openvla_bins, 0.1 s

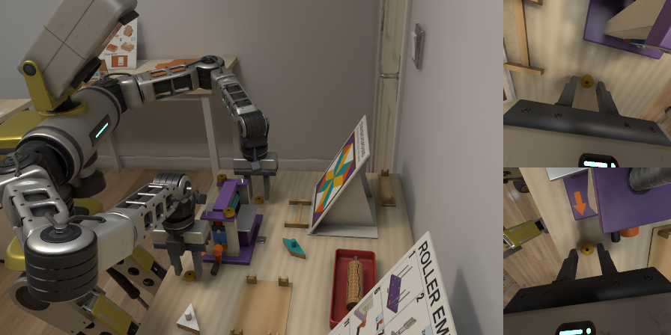R -137 222 915, 8 87 49, 98 2 -21, 36. L 19 73 1151, 8 87 49, -98 -2 21, 36. Base. Camera 1456, -8 -87 -49

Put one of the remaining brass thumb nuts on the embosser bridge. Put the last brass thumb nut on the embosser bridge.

128 129 128 128 128 128 83 129 129 129 128 128 128 83 128 128 128
